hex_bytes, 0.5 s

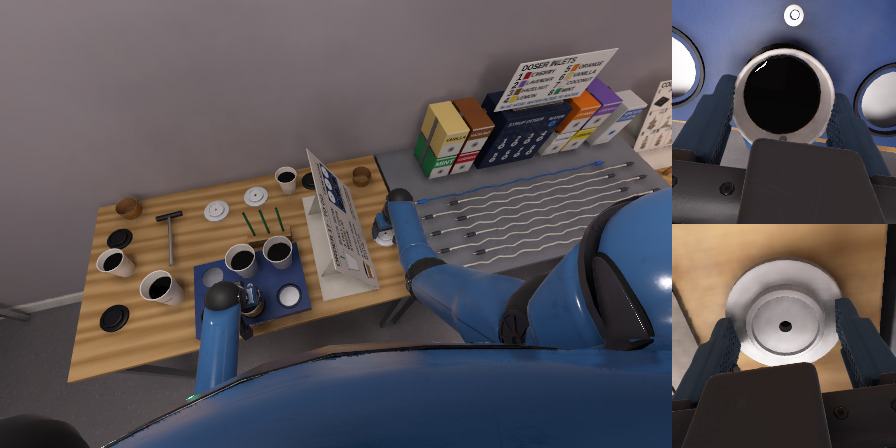R 180 930 500, -2 100 7, 97 0 25, 76. L -261 854 231, -6 97 24, 97 0 24, 70. Base. Head -14 60. Camera 954, 0 87 50, 100 0 0

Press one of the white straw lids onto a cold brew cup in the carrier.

8028007F68008008006E480380C80E8008008000C8800800800800800
